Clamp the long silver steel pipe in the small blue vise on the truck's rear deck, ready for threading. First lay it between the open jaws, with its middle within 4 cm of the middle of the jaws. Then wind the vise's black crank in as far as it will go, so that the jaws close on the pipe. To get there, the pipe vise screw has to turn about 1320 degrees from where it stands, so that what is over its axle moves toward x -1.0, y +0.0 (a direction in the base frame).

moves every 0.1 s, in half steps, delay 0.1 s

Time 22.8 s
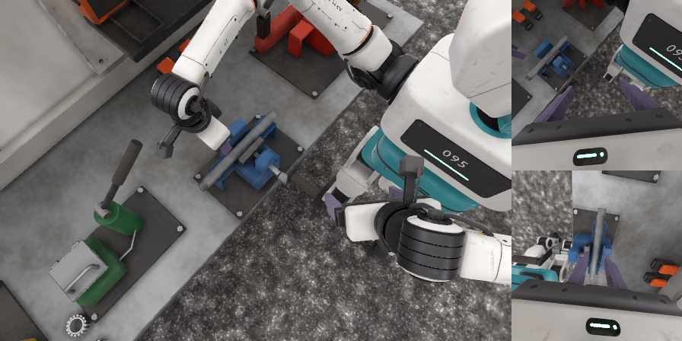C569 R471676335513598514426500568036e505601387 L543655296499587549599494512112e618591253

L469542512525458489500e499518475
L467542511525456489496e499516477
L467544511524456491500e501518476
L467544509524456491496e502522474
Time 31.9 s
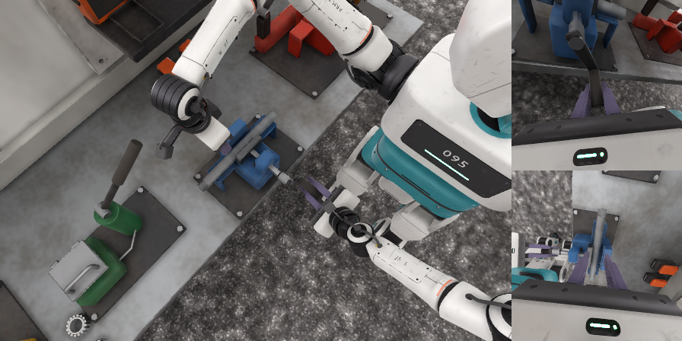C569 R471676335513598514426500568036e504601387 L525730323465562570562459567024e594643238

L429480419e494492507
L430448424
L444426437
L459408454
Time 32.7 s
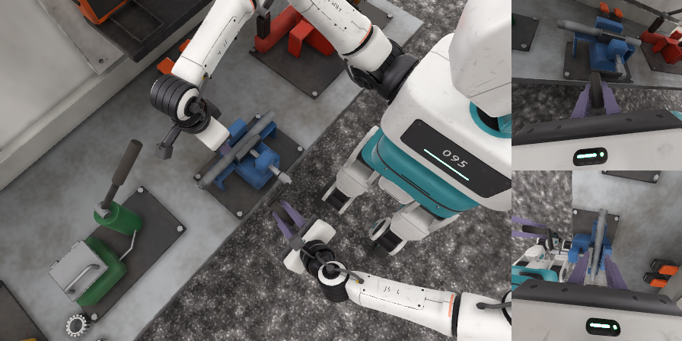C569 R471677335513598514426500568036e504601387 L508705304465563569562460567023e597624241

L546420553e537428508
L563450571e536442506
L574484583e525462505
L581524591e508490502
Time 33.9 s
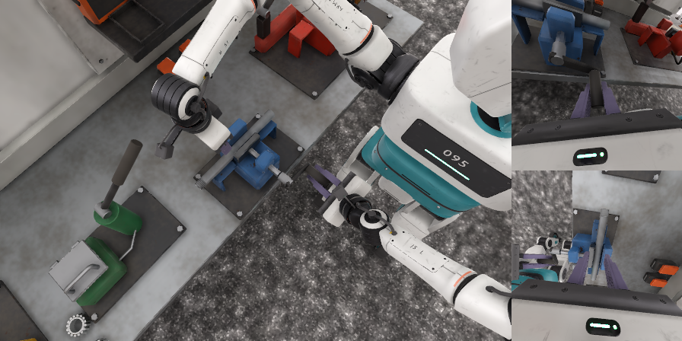C569 R471676335513598514426500568036e504601387 L531723330465562570562460567024e594636238

L463544455
L478522471
L489508485
hold
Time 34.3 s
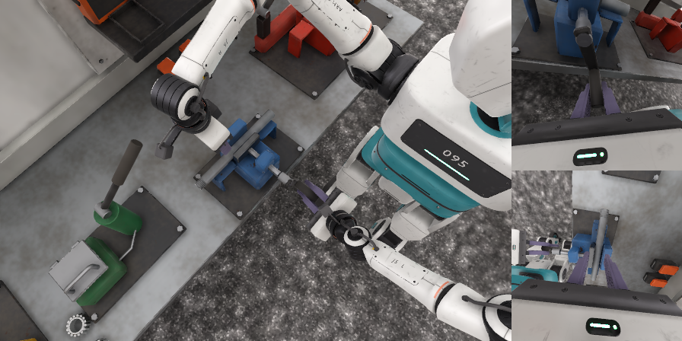C569 R471676335513598514426500568036e504601387 L526730324465562570562460567024e594641238

hold
L480508477
L462510457
L444498437
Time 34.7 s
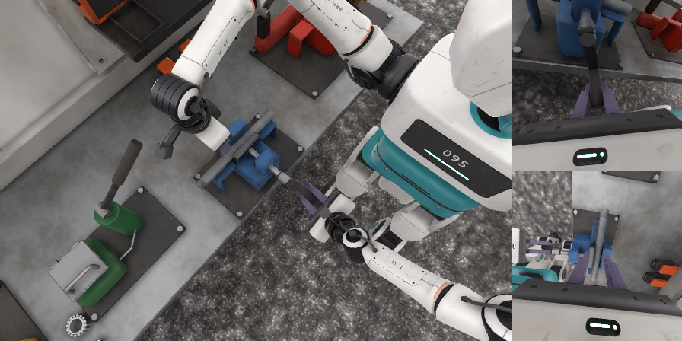C569 R471676335513598514426500568036e504601387 L524731322465562570562460567023e594643237

L436482427e497492505
L434452425
L444428437
L459408452
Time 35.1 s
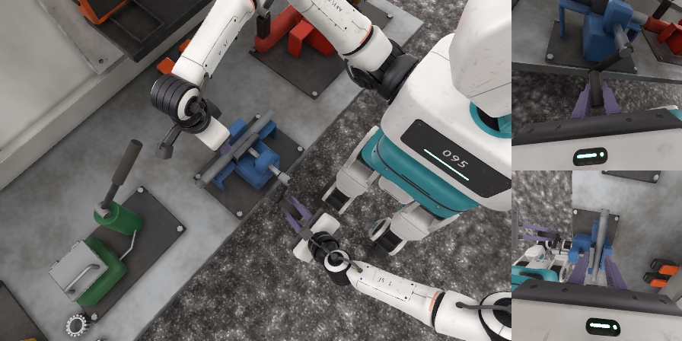C569 R471677335513598514426500568036e504601387 L513727310465562570562459567024e593641239

L474398470
L493392492
L512394513
L533404538e535418508
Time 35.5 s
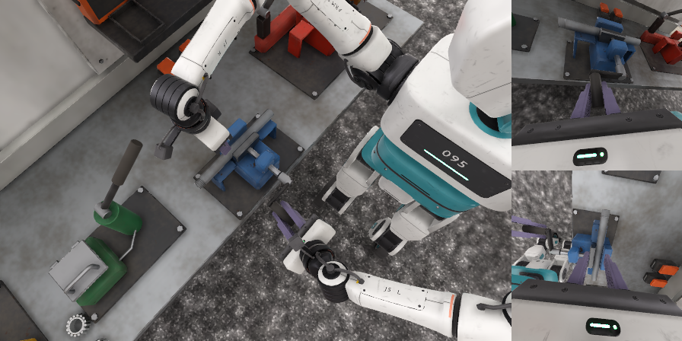C569 R471677335513598514426500568036e504601387 L508704304465563570562460567023e597624240

L551424558e537424510
L569456578e533442509
L579494588e523466505
L578530586e506494499
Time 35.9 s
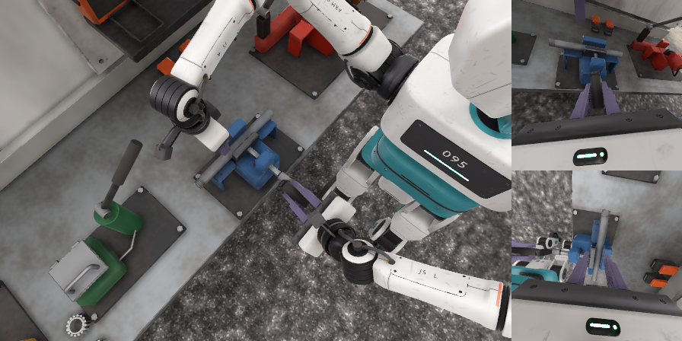C569 R471677335513598514426500568036e504601387 L516690313464563569562461568024e603613242

L566558573e488518497
L550576554e477538493
L535582538
L519580518
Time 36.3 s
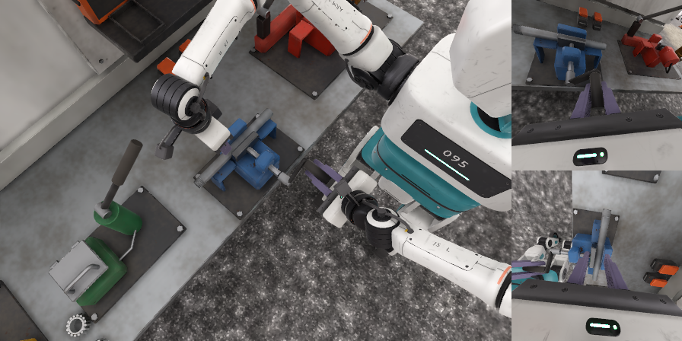C569 R471676335513598514426500568036e504601387 L531701330464562570562460567023e600617241

L509578508
L499576496
L490574488
L482572478
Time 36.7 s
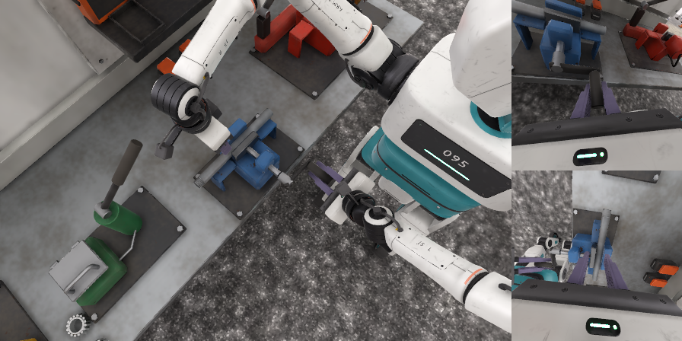C569 R471676335513598514426500568036e504601387 L533716332464562570562460567023e595630239

L474568468
L462560457
L454550447
L446534437
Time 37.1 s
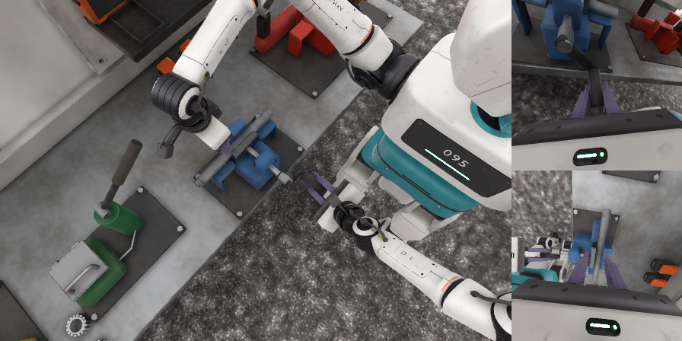C569 R471676335513598514426500568036e504601387 L530727329465562570562459567023e594639238

L439518430
L436502427
L436488427
L439474430e499484504
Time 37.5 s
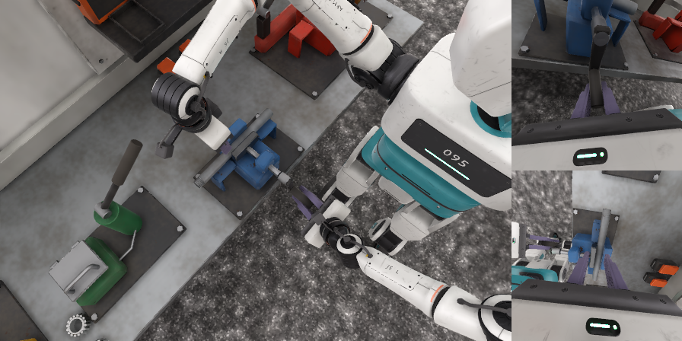C569 R471676335513598514426500568036e504601387 L520732319465562570562459567023e594644237

L443460433
L449452440
L456446448
L466448458
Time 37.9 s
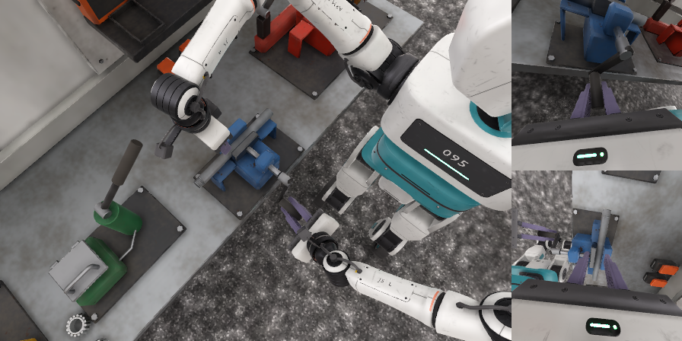C569 R471676335513598514426500568036e504601387 L512725309466562570562458567024e593640239

L474454468
L483462476
L488470481
L493480486
